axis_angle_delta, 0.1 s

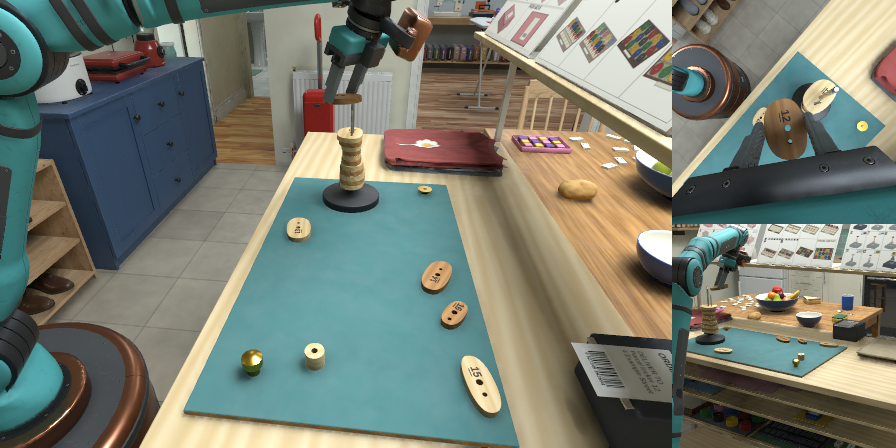R 768 198 279, -28 28 -92, 71 70 -1, 54. Camera 717 -580 461, 5 85 -52, 100 -5 0

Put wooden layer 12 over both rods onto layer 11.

position: 0.8 3.8 1.6; rotation: 0.13 0.09 -0.99 20.3; gripper: 4.4
